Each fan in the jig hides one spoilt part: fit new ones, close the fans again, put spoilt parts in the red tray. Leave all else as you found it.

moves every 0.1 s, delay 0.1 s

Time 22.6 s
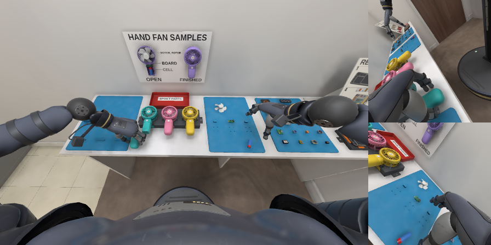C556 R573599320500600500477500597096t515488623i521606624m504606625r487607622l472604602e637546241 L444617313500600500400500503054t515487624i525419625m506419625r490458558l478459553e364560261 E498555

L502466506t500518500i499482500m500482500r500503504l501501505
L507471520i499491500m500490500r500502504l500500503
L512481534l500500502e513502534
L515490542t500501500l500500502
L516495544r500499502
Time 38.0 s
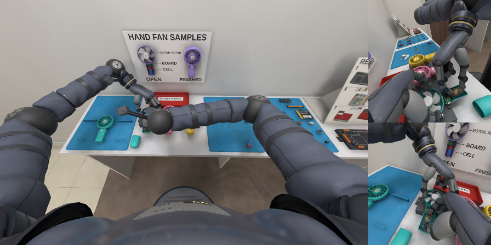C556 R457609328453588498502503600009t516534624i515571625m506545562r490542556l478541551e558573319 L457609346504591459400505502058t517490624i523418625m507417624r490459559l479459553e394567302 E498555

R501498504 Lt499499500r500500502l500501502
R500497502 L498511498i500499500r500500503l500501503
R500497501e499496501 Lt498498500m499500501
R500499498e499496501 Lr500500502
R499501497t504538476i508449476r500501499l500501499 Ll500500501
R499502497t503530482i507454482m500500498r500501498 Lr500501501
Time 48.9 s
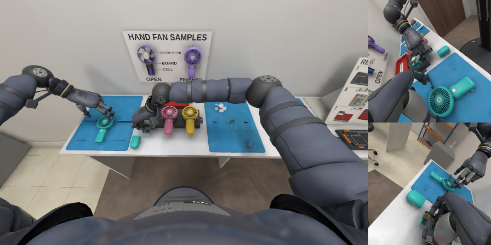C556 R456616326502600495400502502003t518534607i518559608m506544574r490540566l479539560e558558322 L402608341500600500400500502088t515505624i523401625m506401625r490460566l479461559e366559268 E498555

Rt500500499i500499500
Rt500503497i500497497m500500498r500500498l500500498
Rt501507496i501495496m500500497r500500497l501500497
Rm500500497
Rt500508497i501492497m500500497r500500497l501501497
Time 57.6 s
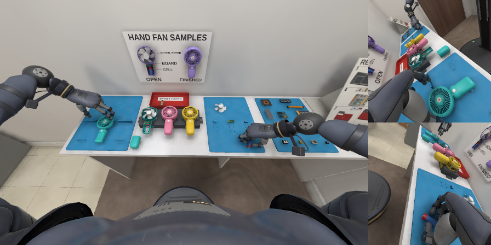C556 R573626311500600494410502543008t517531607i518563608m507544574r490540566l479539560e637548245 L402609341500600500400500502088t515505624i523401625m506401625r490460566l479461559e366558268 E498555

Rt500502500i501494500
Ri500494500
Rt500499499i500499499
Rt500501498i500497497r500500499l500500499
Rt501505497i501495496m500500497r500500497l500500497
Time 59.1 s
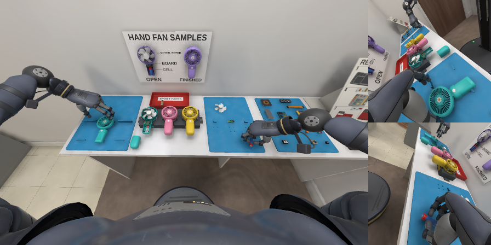C556 R573620311500600495410502543002t518533607i519557609m507544565r490541558l479540553e637547244 L402609341500600500400500502088t515505624i523401625m506401625r490460566l479461559e366559268 E498555

R500499500
hold
Rm500501499r499501499l500501499
R499497502500502500500
R497494505500506500500
R492493510500514500500
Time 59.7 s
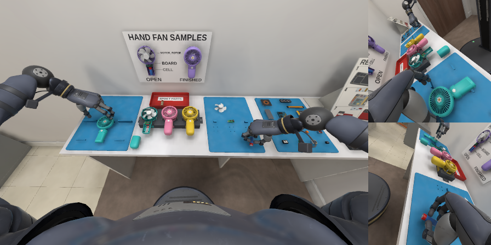C556 R572619312500600494411502545003t518533607i519557609m507545562r490542556l478542551e637547243 L402608341500600500400500502088t515505624i523401625m506401625r490460566l479461559e366559268 E498555

R488496516500522500500
R485499521500528500500
R484501523500530500500
R483500523500531500500
R482500523500532500500e496506532
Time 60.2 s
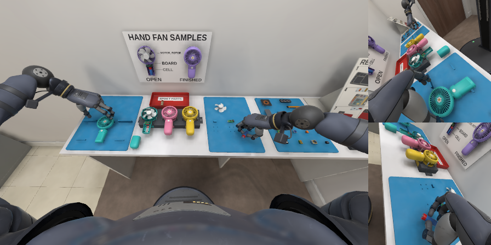C556 R566618320498600494435503576003t518533607i519557609m507545562r490542556l478542551e637549249 L402608341500600500400500502088t515505624i523401625m506401625r490460566l479461559e366559268 E498555

R482500524501533500500
R483499525501533500500
R483499524501533501500
R483499524501533500500
R483500524501533500500
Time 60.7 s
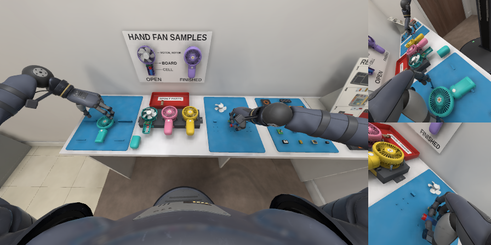C556 R556617335495600498494502600003t518533607i519557609m507545562r490542556l478542551e629555275 L402608341500600500400500502088t515505624i523401625m506401625r490460566l479461559e366558268 E498555

R482500524500533500500e468511551
R482500524500533500500
R482500524500533500500
R482500523500532500500
R483500523500532499500
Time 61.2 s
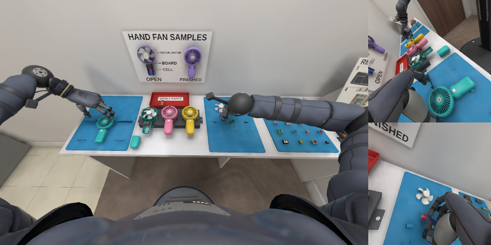C556 R548617347494600501547502588003t518533607i519557609m507545562r490542556l478542551e614560295 L402608341500600500400500502088t515505624i523401625m506401625r490460566l479461559e366558268 E498555

R484502520500529499500e459508530
R487506517500524500500e466506522
R492509512500516500500
R497512505500508500500
R500513501
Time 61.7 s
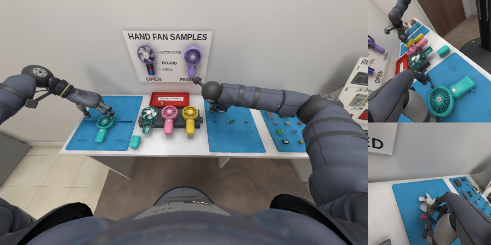C556 R540620357496600503583502556003t518533607i519557609m507545562r490542556l478542551e595566310 L402608341500600500400500502088t515505624i523401625m506401625r490460566l479461559e367558268 E498555

R500514500
R500511500
hold
hold
hold
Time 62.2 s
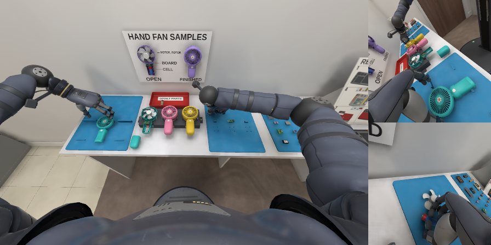C556 R540625357496600504583502555003t518533607i519557609m507545562r490542556l478542551e594568309 L402608341500600500400500502088t515505624i523401625m506401625r490460566l479461559e366558268 E498555

Rt501506497i500493496r500501500
Rt500502499i500497499
Rt500499500i500501500r500499500
Rt500498500i501502500r500499500
Rt500496500i501504500
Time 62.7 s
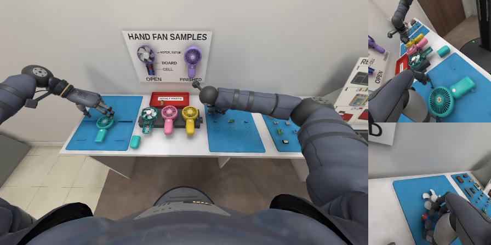C556 R540625357496600504583502555003t518533607i519557609m507545562r490542556l478542551e594568309 L402608341500600500400500502088t515505624i523401625m506401625r490460566l479461559e366558268 E498555

Rt500495500i500505500
Ri499509500m500499505r500499504l500499501
Rt500499499i499508499m500498507l501498505
Ri498506499m500498508r500499507l500498504
Ri498503499m499500506l501499506
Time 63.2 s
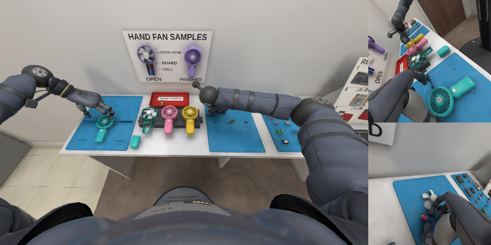C556 R540625357496600504583502555012t518527607i519565608m507544567r490541559l478541552e594568309 L402608341500600500400500502088t515505624i523401625m506401625r490460566l479461559e366558268 E498555

Rt500501500i499499500m499501505r500500504
R500499500i500498500r500500502l501500504
R500497500i500497500m500500502r500500502l500500502
R500491500i500498500r500500502
R500486500500499500500
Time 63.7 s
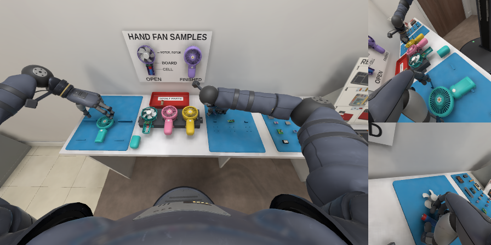C556 R540624357496600503583502555011t518529606i517566607m506543574r490540565l479539559e594567309 L402608341500600500400500502088t515505624i523401625m506401625r490460566l479461559e366558268 E498555

R500489500500495500500
R500495500500489500500
R500498499500480500500
R501498500500473500500e521489489
R501497500500469500500
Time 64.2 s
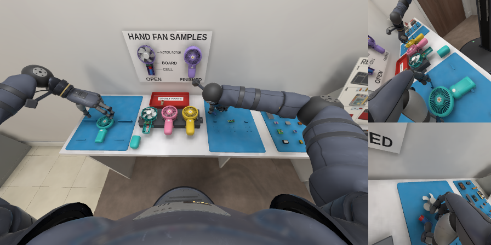C556 R540620357495600503573502568010t518529606i517566608m506543574r490540566l478539559e598565308 L402608341500600500400500502088t515505624i523401625m506401625r490460566l479461559e366558268 E498555

R500496500501468500500
R500497499500467500500
R500497500500466500500e524489482
R500497500500466501500
R500497500500467501500
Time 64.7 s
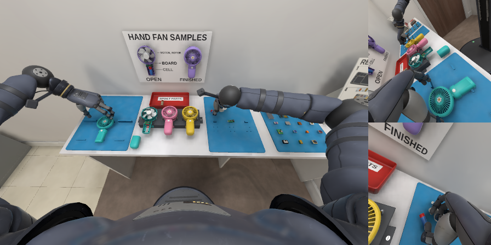C556 R540619357495600499515501599010t518529606i517565608m506543574r490540566l478539559e613558297 L402608341500600500400500502088t515505624i523401625m506401625r490460566l479461559e366558268 E498555

R500497500500467501500
R500497501500466500500
R500497500500466500500e508490492
R500498500500466500500
R500497500500466500500
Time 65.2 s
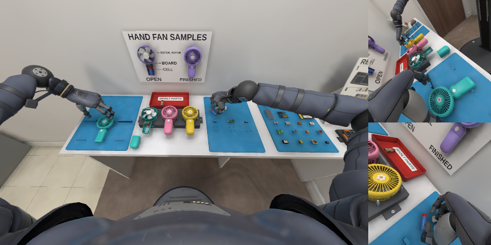C556 R540618357496600496460502592010t518529606i517565608m506543574r490540566l478539559e618555292 L402608341500600500400500502088t515505624i523401625m506401625r490460566l479461559e366558268 E498555

R499497500500466501500
R499497501500466501500
R499497500500466500500
R499497499500466500500
R499498499500466500500
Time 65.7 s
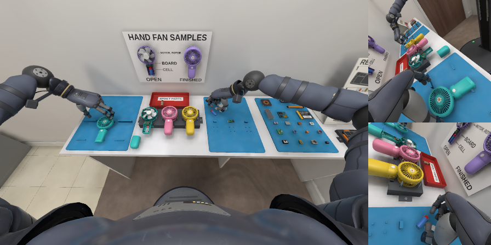C556 R540616357499600494414502551010t518529606i517565608m506543574r490540566l478539559e617554294 L402609341500600500400500502088t515505624i523401625m506401625r490460566l479461559e366558268 E498555

R500498499500466500500e484504516
R500497499500465500500
R499497500500466500500
R499497500500466500500
R499498499500468500500
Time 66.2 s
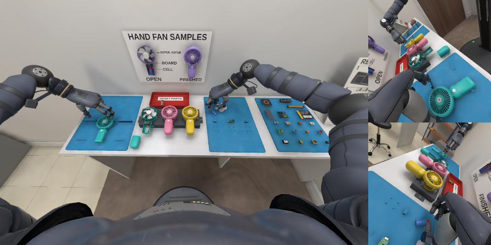C556 R540614357502600494400502491010t518529606i517565608m506543574r490540566l478539559e608557302 L402608341500600500400500502088t515505624i523401625m506401625r490460566l479461559e366558268 E498555

R499498499500471500500
R500498500500477500500e481497513
R500498500500484500500
R500499500500492500500
hold
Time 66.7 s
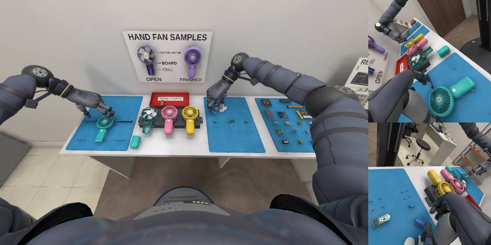C556 R539613357504600496416501446010t518529606i517565608m506543574r490540566l478539559e598557310 L402608341500600500400500502088t515505624i523401625m506401625r490460566l479461559e366558268 E498555

hold
R500508500
R500516500501500499500
R500522500
R499524500
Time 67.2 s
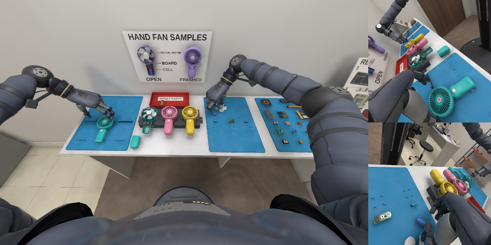C556 R539617357504600496417502444010t518529606i517565608m506543574r490540566l478539559e597559310 L402608341500600500400500502088t515505624i523401625m506401625r490460566l479461559e366558268 E498555

R500520500
R500514500
R500507500
hold
hold
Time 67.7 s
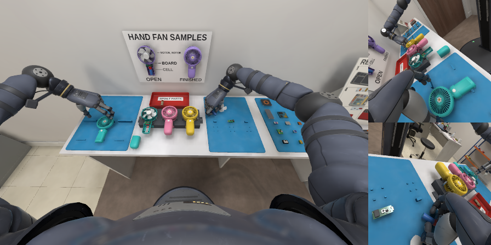C556 R539626357505600497417502445010t518529606i517565608m506543574r490540566l478539559e595563310 L402608341500600500400500502088t515505624i523401625m506401625r490460566l479461559e366558268 E498555

hold
Rt500504500i501495500
R500499500500499500500
Ri501495500
Rt499502500i500495500
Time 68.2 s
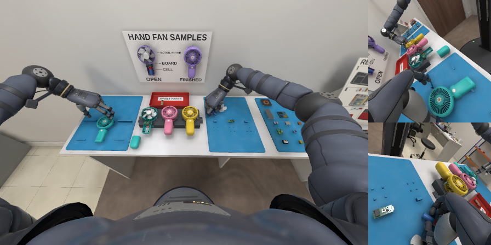C556 R539626357505600497417502444005t518532606i518561608m506543574r490540566l478539559e595563310 L402608341500600500400500502088t515505624i523401625m506401625r490460566l479461559e366558268 E498555

Ri500495500
Rt499502500i500495500
Rt500501500i500499500
Rt501502498i501497498m500500499r500500499
R500501500t501505496i501495496m500500497r500500497l501500498
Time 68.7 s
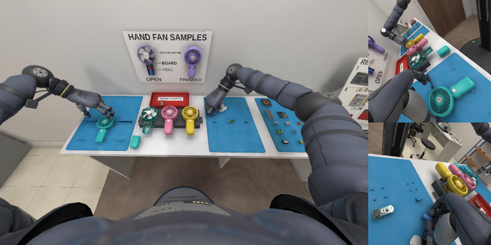C556 R539625357505600497417502444002t517533607i518558609m506543574r490540566l478539559e595563310 L402608341500600500400500502088t515505624i523401625m506401625r490460566l479461559e366558268 E498555

Rt501507496i502492495
Rm500500497r500500497l501500497
R500499499t500508497i501491496m500500497r500500497
R500496500m500500497l500500498
R500493500m500500497r500500497l500500498e502493500
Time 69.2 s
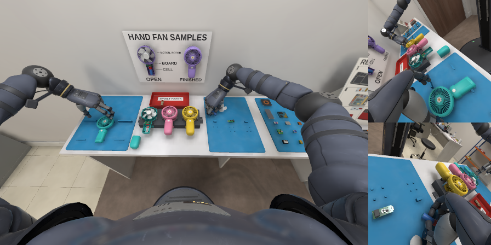C556 R539625357505600497417502444002t518533607i518558608m506543569r490540562l479539556e595563310 L402608341500600500400500502088t515505624i523401625m506401625r490460566l479461559e366558268 E498555

R500489500
R500485500t501508495m500500497r500501497l500501498
R500487500
R501493500m500500497r500501498l500501498
hold
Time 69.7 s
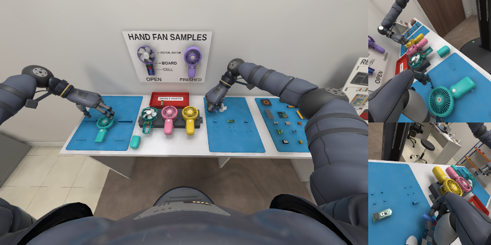C556 R539620357505600497417502444002t518533607i518557609m506543565r490541558l479540553e596560310 L402608341500600500400500502088t515505624i523401625m506401625r490460566l479461559e366558268 E498555

Rm500501498r500501498l500501498
hold
R500495500
R500486500m500501499r499501499
R497474499500501500500
R491464496501502500500
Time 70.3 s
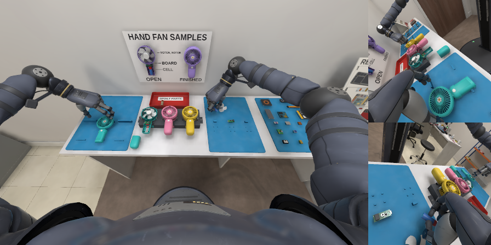C556 R539615357505600497417502444003t518533607i518557609m506545563r490542556l478542551e597558310 L402608341500600500400500502088t515505624i523401625m506401625r490460566l479461559e366558268 E498555

R480467492501504500500e503484500
R465480487501508501500e500490501
R454492484502510501500e496495503
R451497483502510501500
R451499482502511501500
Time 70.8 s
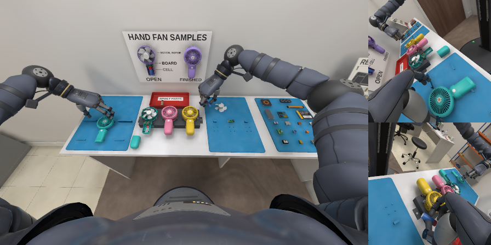C556 R525604352504600499412503453003t518533607i518557609m506545562r490542556l478542551e597553311 L402608341500600500400500502088t515505624i523401625m506401625r490460566l479461559e366558268 E498555

R451500482502511501500
R452500482503511501500e485496508
R452500483503511502500e482495509
R451500483502511502500e478494510
R451499482502510502500
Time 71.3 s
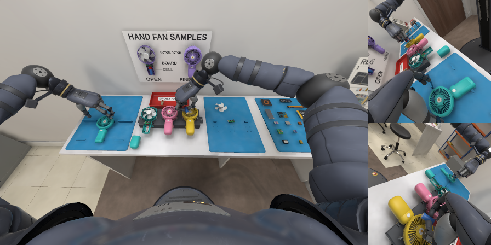C556 R496604342503600503404503474003t518533607i518557609m506545562r490542556l478542551e586551316 L402608341500600500400500502088t515505624i523401625m506401625r490460566l479461559e366558268 E498555

R452499482503510501500
R452500482503511501500
R451500482502511501500e464487510
R451500482502511501500
R456505484502510501500
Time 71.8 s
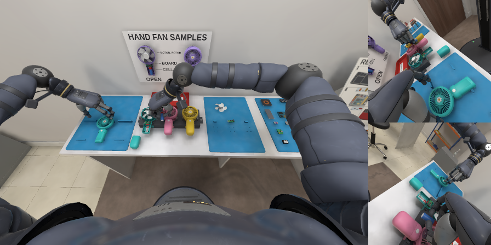C556 R472604334502600506400503491003t518533607i518557609m506545562r490542556l478542551e572547321 L402608341500600500400500502088t515505624i523401625m506401625r490460566l479461559e366558268 E498555

R463514487502508501500
R476520492502506501500
R490520496501503501500
R499515499
R501507500
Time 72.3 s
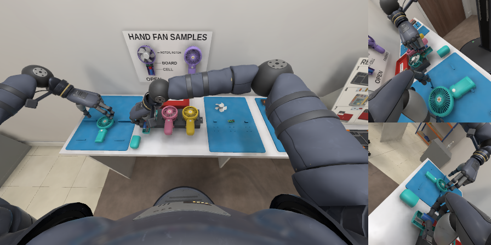C556 R456612328502600509400502504003t518533607i518557609m506545562r490542556l478542551e557549322 L402608341500600500400500502088t515505624i523401625m506401625r490460566l479461559e367558268 E498555

hold
hold
R500501500500498500500
R501503500501496500500
R501504500501496500500
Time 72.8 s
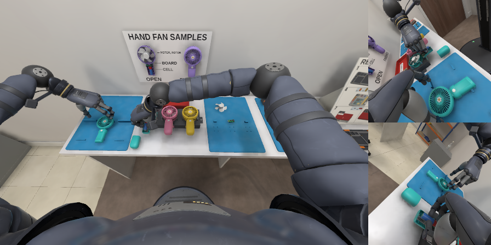C556 R456613328502600509400502502003t518533607i518557609m506545562r490542556l478542551e557550323 L402608341500600500400500502088t515505624i523401625m506401625r490460566l479461559e366558268 E498555

R501504499501497500500
R500503498
R500502498
R500502498
R500502498498500500500
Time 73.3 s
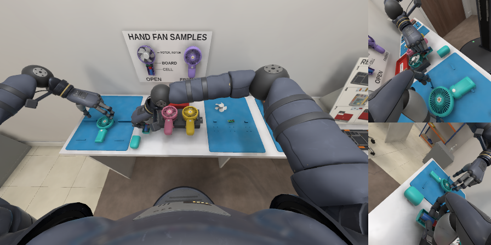C556 R456615328502599510400502498003t518533607i518557609m506545562r490542556l478542551e557551322 L402608341500600500400500502088t515505624i523401625m506401625r490460566l479461559e366558268 E498555

R500503499496500500500
R500503499494500500500
R500504500494500500500e498503500
R500505500494500500500e498503500
Re498503500
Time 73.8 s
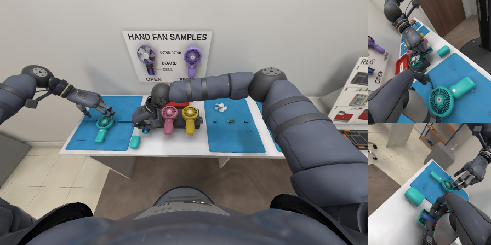C556 R456616328501600503400501498003t518533607i518557608m506545562r490542556l478542551e557552322 L402608341500600500400500502088t515505624i523401625m506401625r490460566l479461559e366558268 E498555

L499500500
hold
hold
R501503499t500506497i501494497
R501502499t500502499i500498499
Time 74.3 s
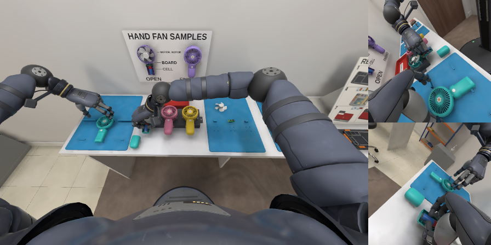C556 R456616328501600500400501498003t518533607i518557607m506545562r490542556l478542551e557552322 L401608341500600500400500502088t515505624i523401625m506401625r490460566l479461559e366558268 E498555

R501501499t500499500i500501500 L501500500
R501499499499500499500t500497500i500502500
R501497500498501499500t500496500i499504500
R501494502498503500500
R501493503497503500500t500500499i499504500m500499505r500500503l500499504
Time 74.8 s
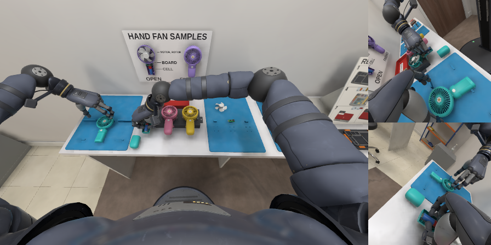C556 R456615327502600498400502499007t517530607i518559607m506545562r490542556l478542551e557552322 L402608341500600500400500502088t515505624i523401625m506401625r490460566l479461559e366558268 E498555

R501494502497503500500m500498507r500499503l500499503
Rm500498508r500498507l501498506
Rt500501500m500500506r500500504l501499503
Rm500500505r500500503l500500503 L500500500
Rm500500502r500500502l500500502
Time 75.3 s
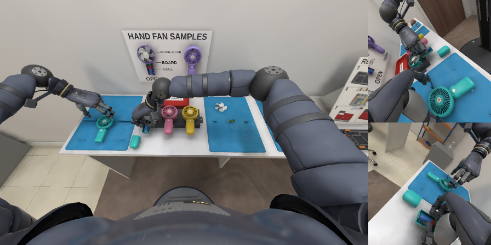C556 R456613328501600495400502503008t517530606i518563608m506543571r490541562l478539557e558552322 L402608341500600500400500502088t515505624i523401625m506401625r490460566l479461559e366558268 E498555

Rt500504500i500496500m500500502r500499504l501499503
Rt500505500i501495500
hold
Ri501496500
Rt500501500i500497500
